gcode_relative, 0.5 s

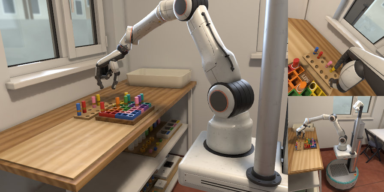R 710 -201 135, 5 3 -100, 95 30 5, 24, tips 21 34 177, 22 98 178, 9 62 105, -14 57 94, -31 56 83. Base. Camera -63 840 426, 46 -85 -27, -89 -46 -5

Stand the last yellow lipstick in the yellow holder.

G91 G1 X60.7 Y2.6 Z-18.5 A0.0 B0.0 C0.0 S24.1
M100 (little) 0.3 -0.9 0.9
